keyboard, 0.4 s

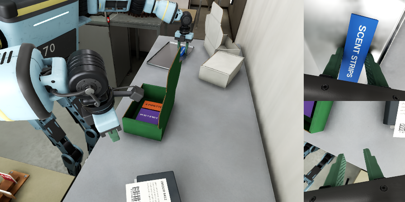R -102 398 337, 7 98 18, 39 14 -91, 34. L 211 581 1202, 0 100 0, 91 0 -41, 40. Base. Camera 600, 1 65 76, 100 -1 0

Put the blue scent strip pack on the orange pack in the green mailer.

L> r8 x3
